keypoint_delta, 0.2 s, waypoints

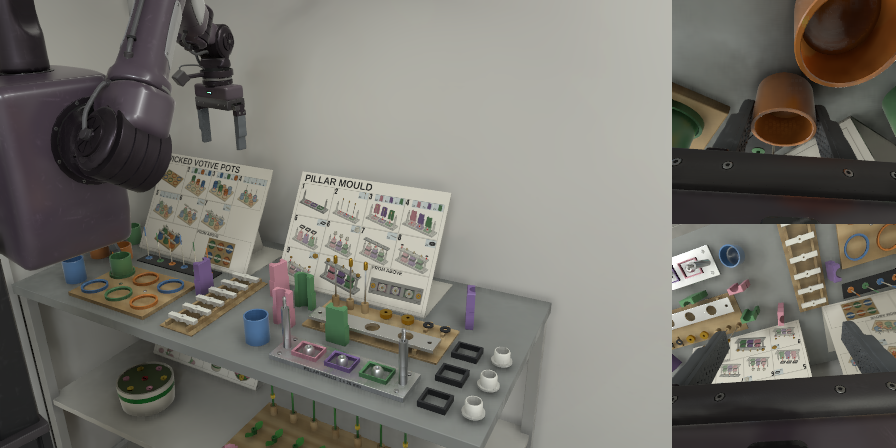R -255 308 1297, 0 100 0, -75 0 67, 110. L -641 700 1610, 36 93 -1, 0 0 100, 55. Base. Camera 729, -1 37 93, 100 3 0

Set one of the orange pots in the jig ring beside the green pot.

R500500500 L502476499499500490499501509 B500500500
